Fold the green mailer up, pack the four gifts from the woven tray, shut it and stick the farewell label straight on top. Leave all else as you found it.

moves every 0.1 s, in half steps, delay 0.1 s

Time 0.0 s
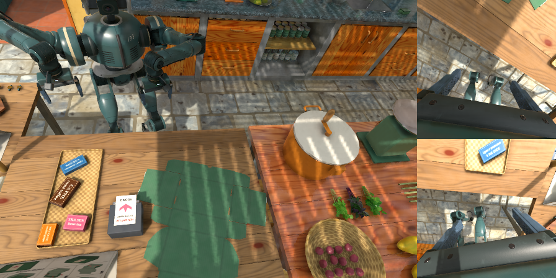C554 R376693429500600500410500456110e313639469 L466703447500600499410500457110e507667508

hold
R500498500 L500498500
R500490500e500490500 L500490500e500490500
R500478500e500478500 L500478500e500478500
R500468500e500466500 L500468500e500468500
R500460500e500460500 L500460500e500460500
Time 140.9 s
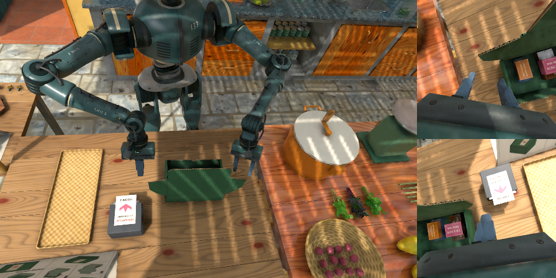C554 R463705353504591458400500491000e391632392 L561706361503591460410520539050e590645451

hold
L500500500
hold
Re500508500
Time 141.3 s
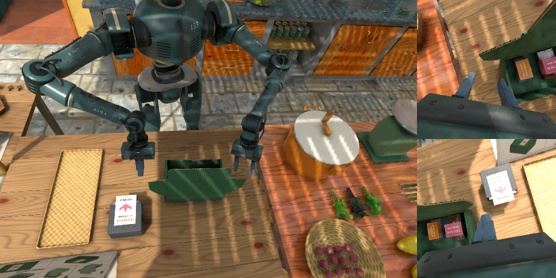C554 R463705353504591458400500491000e391632392 L561706361503591460410520538050e590645451

Re494526501
Re492540504
Re493546507
Re490556507 Le498500499
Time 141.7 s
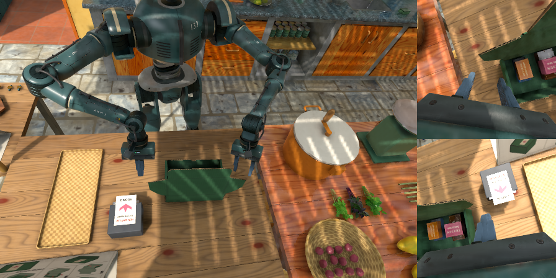C554 R463705353504591458400500491000e390635393 L561706361503591460410520538050e590645451

Re489574512
Re492556511
Re497552510
Re499552512
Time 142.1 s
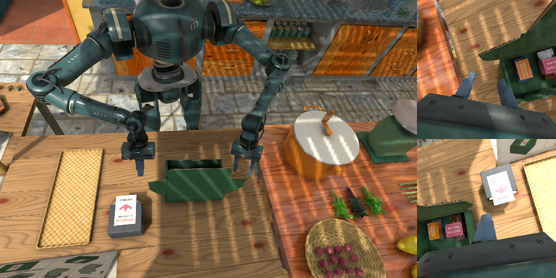C554 R463705353504591458400500491000e388644394 L561706361503591460410520539050e590645451

Re501538508
hold
hold
hold
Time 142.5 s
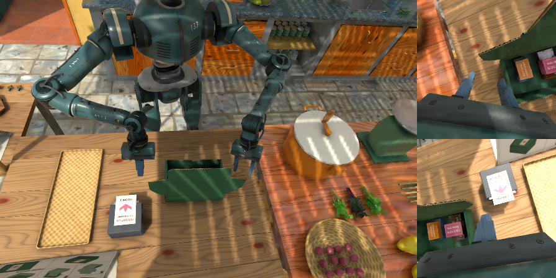C554 R462705353504591458400500491000e388652396 L561706361503592460410520539050e590645451

hold
R504504474 L497502473
R510506445 L495506445
R513508431502502501500 L493510431
R514508436 L491508437
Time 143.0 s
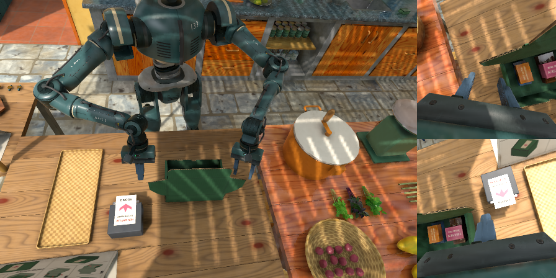C554 R463706348504591458400500491000e390653395 L561707356503592460410520539050e585646447

R517502463 L486504461
R520500490 L480500486
R518498506 L482498502
R515500510 L484500508
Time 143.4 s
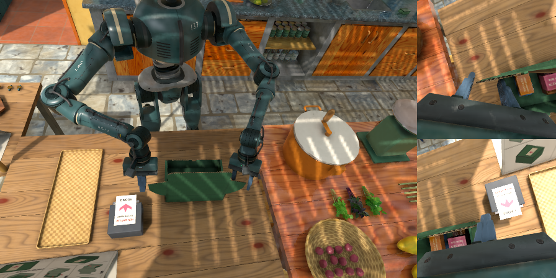C554 R467707339503591459400500492000e396654392 L558708347503592460410520539050e576647441

R511500515 L488502513
R513500519 L484502516
R515500523 L482500519499500502500
R517500527 L478500521499496504500e513492507
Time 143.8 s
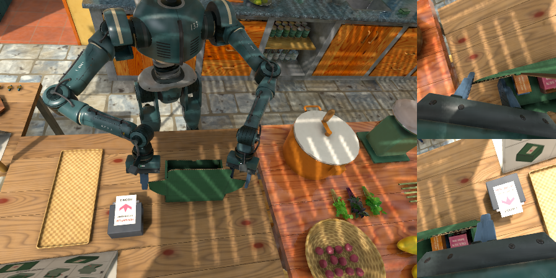C554 R468707342502591458400499493000e397654392 L556708349504591460410521537052e578647442

R518500530 L475500521500486507500
R519500531 L472498522501478513500
R519502531501496496500 L470500521500474514500
R515504530500494493500 L476502520500470514490
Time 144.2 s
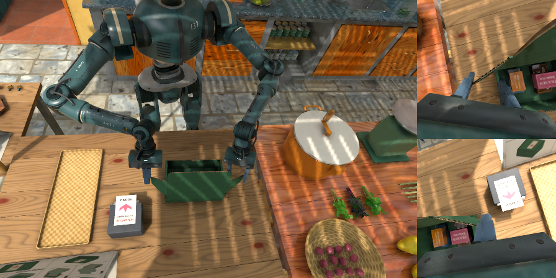C554 R470706347503591458400500493000e397655392 L554707354504591459405516527052e582646444

R515504528502492487500 L480502518500470514500
R517502524502490480500 L482500514500470514486
R519500518502490477500 L485498514500470514500
R522498514502488477500 L486498512501472513488
